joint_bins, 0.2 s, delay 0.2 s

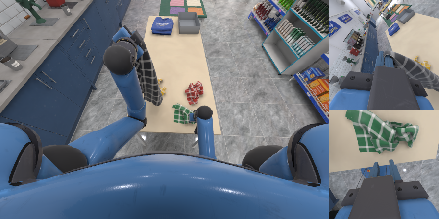R joints -4 -12 130 -1 -106 4, 383 -195 142, 21 0 -98, 0 -100 0, 30. L joints -19 35 143 -18 -102 -53, 568 122 594, 97 -1 -24, -20 -59 -79, 6. Torso joints 743. Base. Head 0 62. Camera 95 0 850, 47 0 -88, 0 -100 0

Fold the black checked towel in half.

128 128 128 128 128 128 82 128 128 128 128 128 128 10 128 128 128 128 128 128
